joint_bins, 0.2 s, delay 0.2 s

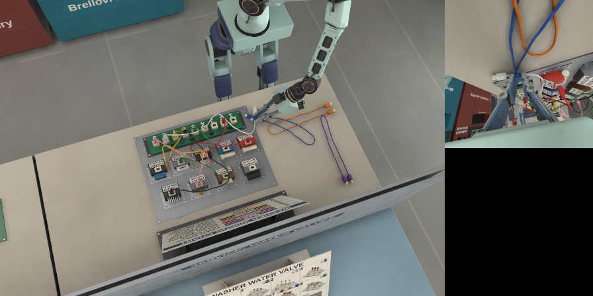R joints -44 49 -37 123 -20 32 128, 392 -97 34, -8 -64 -77, 99 -11 -1, 15. Torso joints 392. Base. Camera 1022 -540 1550, -33 15 -93, 34 94 3

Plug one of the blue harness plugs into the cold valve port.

133 128 133 114 148 156 136 0 128 128 128 128
